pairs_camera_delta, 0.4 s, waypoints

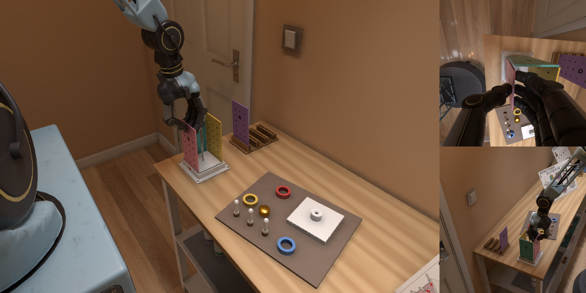R -100 -68 905, 15 75 64, 81 -47 36, 0, tips 0 -12 175, 30 9 178, 0 9 178, -30 9 178. Base. Camera 1474, -3 -82 -57

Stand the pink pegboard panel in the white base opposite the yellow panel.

position x=-3 y=+5 z=+6 rotation rx=+1.3 ry=+1.5 rz=-2.1 thumb thumb_x=+0 thumb_y=+22 thumb_z=-11 index index_x=+0 index_y=-12 index_z=-5 middle middle_x=+0 middle_y=-14 middle_z=-6 ring ring_x=+0 ring_y=-12 ring_z=-5
